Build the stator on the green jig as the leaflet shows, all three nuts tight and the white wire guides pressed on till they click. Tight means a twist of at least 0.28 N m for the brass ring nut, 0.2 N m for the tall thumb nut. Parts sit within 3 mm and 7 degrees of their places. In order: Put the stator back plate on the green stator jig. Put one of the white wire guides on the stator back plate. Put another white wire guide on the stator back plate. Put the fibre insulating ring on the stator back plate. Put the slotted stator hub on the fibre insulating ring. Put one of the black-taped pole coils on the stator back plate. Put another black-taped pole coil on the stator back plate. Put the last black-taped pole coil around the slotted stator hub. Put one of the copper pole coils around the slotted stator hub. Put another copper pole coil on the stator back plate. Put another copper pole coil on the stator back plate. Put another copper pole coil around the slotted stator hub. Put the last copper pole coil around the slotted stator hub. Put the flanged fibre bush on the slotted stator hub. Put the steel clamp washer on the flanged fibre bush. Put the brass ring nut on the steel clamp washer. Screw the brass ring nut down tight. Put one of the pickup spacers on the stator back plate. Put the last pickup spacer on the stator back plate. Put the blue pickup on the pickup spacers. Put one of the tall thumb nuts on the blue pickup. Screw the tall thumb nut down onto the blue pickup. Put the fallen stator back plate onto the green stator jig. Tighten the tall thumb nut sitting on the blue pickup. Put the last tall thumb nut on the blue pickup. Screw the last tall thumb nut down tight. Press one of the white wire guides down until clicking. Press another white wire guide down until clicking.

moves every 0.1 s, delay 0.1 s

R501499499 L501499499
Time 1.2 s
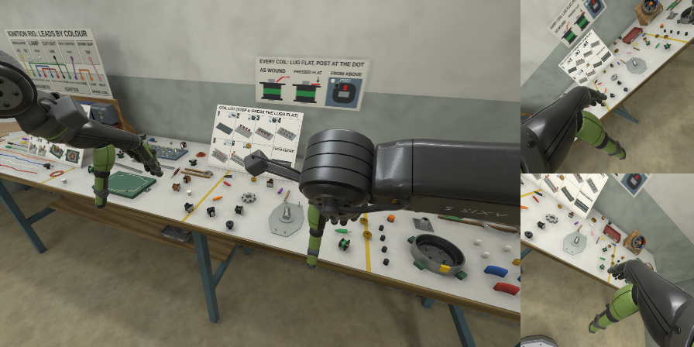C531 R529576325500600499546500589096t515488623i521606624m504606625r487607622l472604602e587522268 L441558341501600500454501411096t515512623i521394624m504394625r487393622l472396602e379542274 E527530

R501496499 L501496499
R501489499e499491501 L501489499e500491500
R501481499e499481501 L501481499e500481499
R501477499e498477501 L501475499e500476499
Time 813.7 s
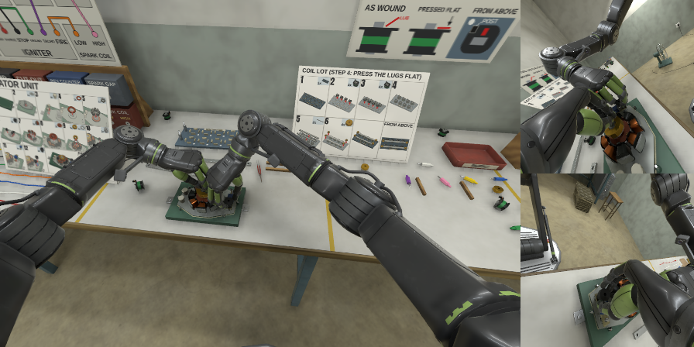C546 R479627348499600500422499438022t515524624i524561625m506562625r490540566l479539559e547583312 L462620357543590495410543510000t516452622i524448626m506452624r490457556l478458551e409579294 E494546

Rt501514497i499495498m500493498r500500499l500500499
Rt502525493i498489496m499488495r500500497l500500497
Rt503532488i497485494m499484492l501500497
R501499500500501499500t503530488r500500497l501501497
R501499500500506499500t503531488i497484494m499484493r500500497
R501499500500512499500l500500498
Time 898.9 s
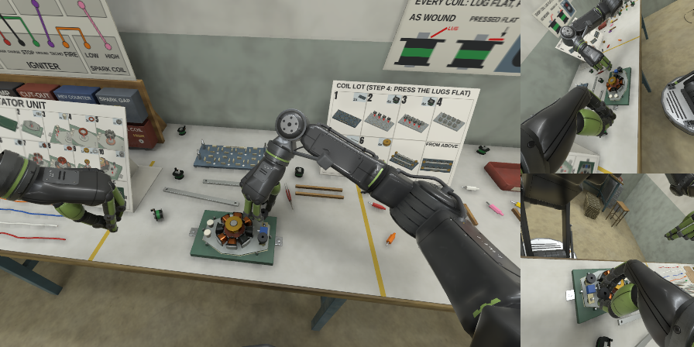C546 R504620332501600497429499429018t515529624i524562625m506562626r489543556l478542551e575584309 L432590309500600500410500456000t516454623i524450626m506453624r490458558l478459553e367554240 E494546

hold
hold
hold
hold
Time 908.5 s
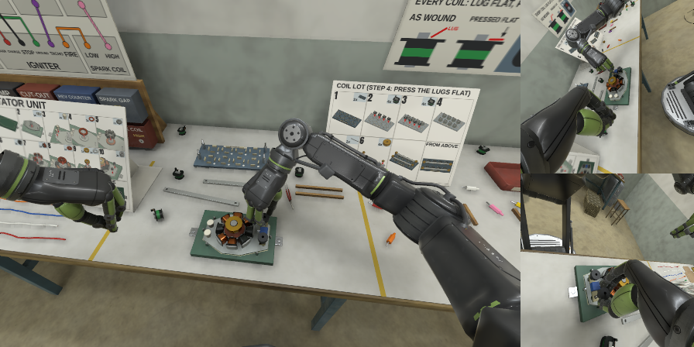C546 R504624332499600500429499429018t515529624i524562625m506562626r489543556l478542551e577586308 L432590309500600500410500456000t516454623i524450626m506453624r490458558l478459553e368554240 E494546

R501504499
R501505499
hold
hold
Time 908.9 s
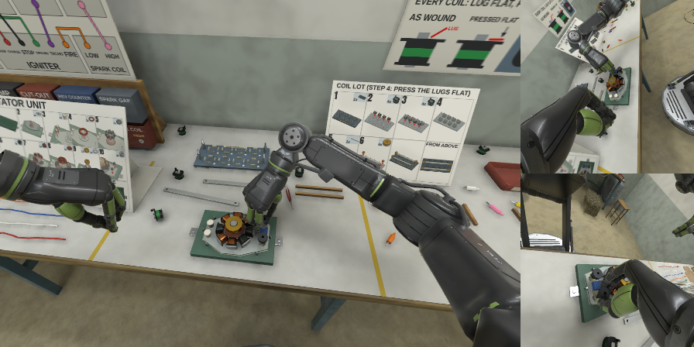C546 R504626332499600500429499429018t515529624i524562625m506562626r489543556l478542551e577588307 L432590309500600500410500456000t516454623i524450626m506453624r490458558l478459553e368554240 E494546

hold
hold
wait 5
Rt503514496i499494499
hold
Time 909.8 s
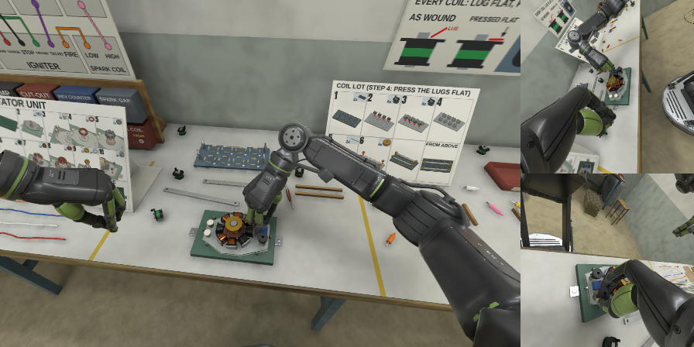C546 R504626332499600500429499429018t515529624i524562625m506562626r490543556l478542551e577588307 L432590309500600500410500456000t516454623i524450626m506453624r490458558l478459553e367554240 E494546

hold
hold
hold
Rt500514496i499492497
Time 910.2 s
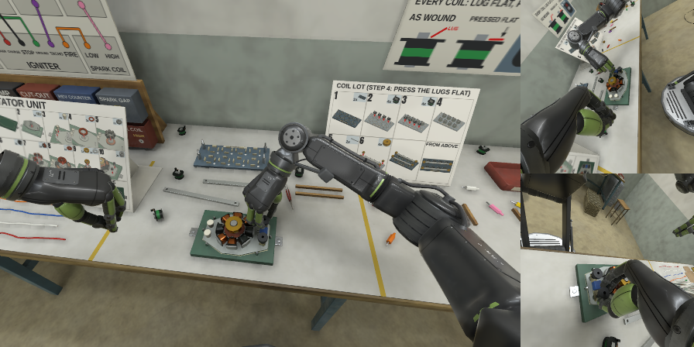C546 R504626332499600500429499429018t517529624i524563626m506562626r490543556l478542551e577588307 L432590309500600500410500456000t516454623i524450626m506453624r490458558l478459553e367554240 E494546

hold
hold
hold
hold
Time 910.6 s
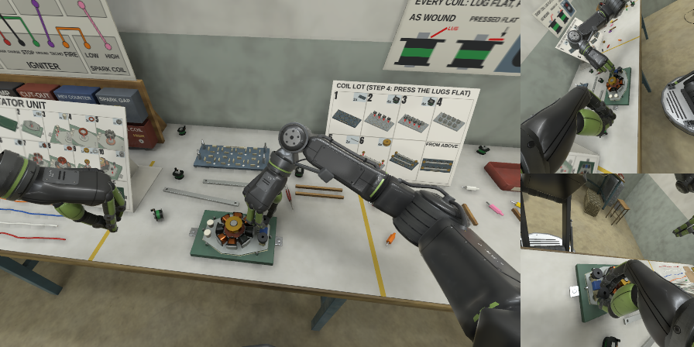C546 R504626332499600500429499429018t516529624i525562626m506562626r490543556l478542551e577588307 L432590309500600500410500456000t516454623i524450626m506453624r490458558l478459553e367554240 E494546

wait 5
Rt499514496i498494498
hold
hold
hold
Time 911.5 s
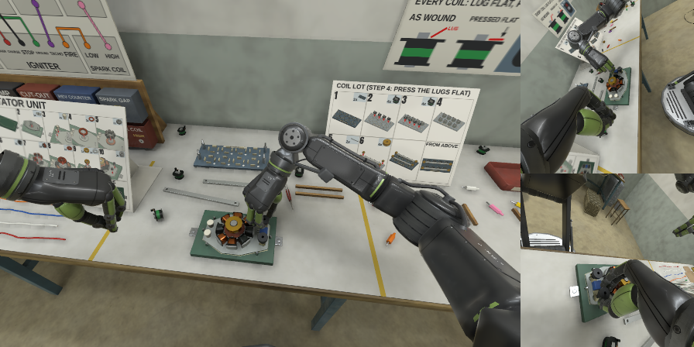C546 R504626332499600500429499429018t515529624i524562626m506562626r489543556l478542551e577588307 L432590309500600500410500456000t516454623i524450626m506453624r490458558l478459553e367554240 E494546

hold
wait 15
Rt502513496i499493498
hold
hold
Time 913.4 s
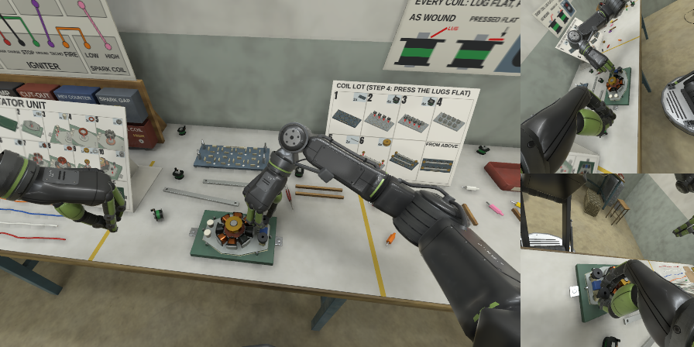C546 R504626332499600500429499429018t515529624i524562626m506562626r490543556l478542551e577588307 L432590309500600500410500456000t516454623i524450626m506453624r490458558l478459553e367554240 E494546

hold
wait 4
R501501500500500499500
R501502500500504499500
R501501500500522499500
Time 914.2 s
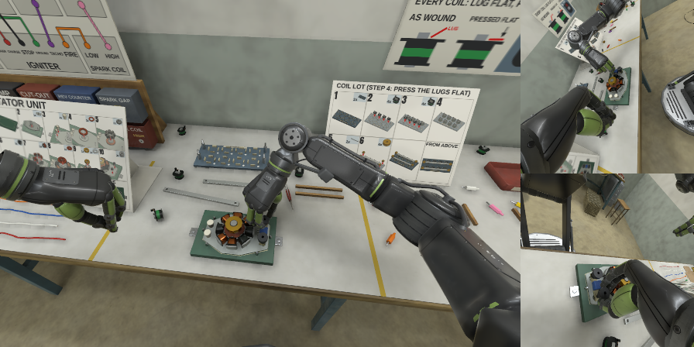C546 R504626333499600500429499429018t515529624i524562626m506562626r489543556l478542551e577588307 L432590309500600500410500456000t516454623i524450626m506453624r490458558l478459553e367554240 E494546

R501500500500541500500
R502499500500549500500
R502499500500551500500
R502499500500551501500
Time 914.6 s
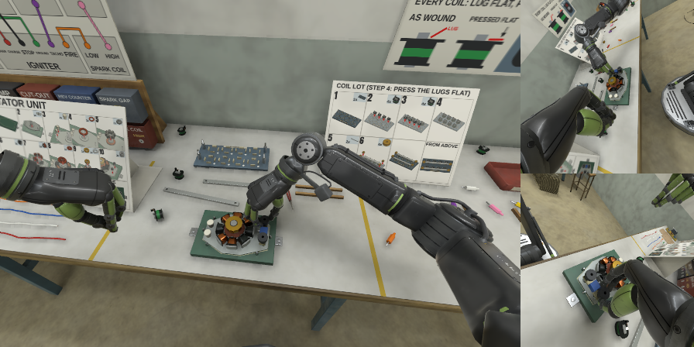C546 R504627333501600500404501474018t515529624i524562626m506562625r490543556l478542551e587591301 L432590309500600500410500456000t516454623i524450626m506453624r490458558l478459553e367554240 E494546

R502499500500550501500
R502499500500549501500
R502500499500550500500
R502500499500551500500
